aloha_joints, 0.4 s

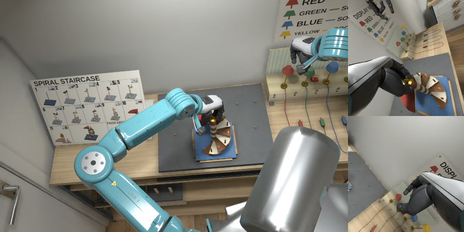R joints 139 51 -105 115 86 -78 64, 500 -212 1142, 0 0 -100, 100 0 0, 16, tips 15 25 124, 15 69 125, 7 44 74. L joints 117 40 -105 110 98 -46 6, 480 69 1009, -1 1 -100, -45 89 1, 16, tips 14 -31 125, 24 -62 126, 6 -61 125. Torso joints 270. Base. Camera -28 191 1953, 51 0 -86, -24 -96 -14
[2.034, 0.693, -1.830, 1.919, 1.705, -0.805, 0.112, 0.16, 0.014, -0.031, 0.125, 0.024, -0.062, 0.126, 0.006, -0.061, 0.125, 2.430, 0.895, -1.838, 2.006, 1.506, -1.353, 1.118, 0.17, 0.015, 0.025, 0.124, 0.015, 0.069, 0.125, 0.007, 0.044, 0.074, 0.270, 0.000, 0.000, 0.000]

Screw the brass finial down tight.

[1.802, 0.565, -1.566, 1.546, 2.140, -1.223, -0.953, 0.00, 0.016, -0.043, 0.122, 0.023, -0.055, 0.124, 0.006, -0.057, 0.124, 2.430, 0.895, -1.838, 2.005, 1.507, -1.353, 1.118, 0.17, 0.016, 0.025, 0.124, 0.015, 0.068, 0.125, 0.007, 0.043, 0.074, 0.270, 0.000, 0.000, 0.000]
